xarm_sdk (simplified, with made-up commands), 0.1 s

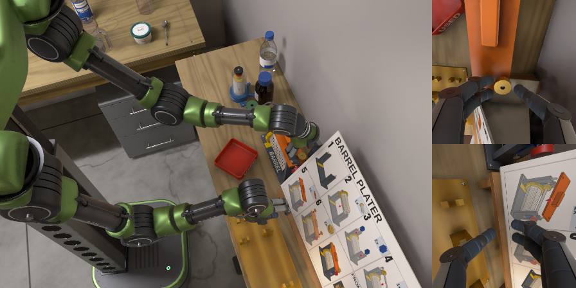R 647 -177 121, 63 13 -77, 75 14 64, 23, tips 0 -21 145, 12 20 146, -12 19 147. L 750 -12 167, 5 -12 -99, 98 19 3, 31, tips 0 24 145, 12 -25 147, -12 -24 147. Base. Camera 493 -589 1356, -2 49 -87, 99 -9 -7
right.set_servo_cartesian([646.6, -176.6, 121.4, 139.9, -0.4, 100.7])
right.set_gripper_position(155)
right.move_thumb(0.0, -20.8, 145.3)
right.move_index(11.5, 19.6, 146.5)
right.move_middle(-11.5, 19.2, 146.6)
left.set_servo_cartesian([750.1, -12.1, 166.8, 178.5, 7.3, 100.8])
left.set_gripper_position(209)
left.move_thumb(0.0, 24.0, 145.3)
left.move_index(11.5, -24.5, 146.9)
left.move_middle(-11.5, -23.7, 146.5)
base.move(0.0, 0.0, 0.0)

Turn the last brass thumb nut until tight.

right.set_servo_cartesian([646.4, -174.5, 121.9, 139.9, -0.3, 100.7])
right.set_gripper_position(157)
right.move_thumb(0.0, -21.4, 145.8)
right.move_index(11.5, 20.1, 147.0)
right.move_middle(-11.5, 19.2, 146.5)
left.set_servo_cartesian([746.8, -6.3, 167.0, 178.4, 7.4, 100.8])
left.set_gripper_position(203)
left.move_thumb(0.0, 23.8, 145.0)
left.move_index(11.5, -23.1, 146.7)
left.move_middle(-11.5, -22.9, 146.6)
base.move(0.0, 0.1, 0.0)
